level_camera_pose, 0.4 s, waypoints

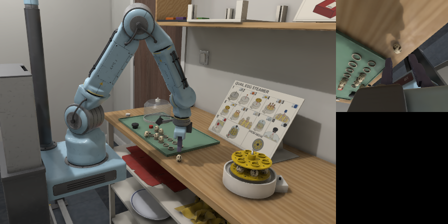R 66 444 996, 0 100 0, -12 0 -99, 34. Base. Camera 514, 1 30 96, 100 -4 0
R517611499500600500488500401034 B500500500

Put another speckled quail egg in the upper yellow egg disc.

R517622499500600500488500401034
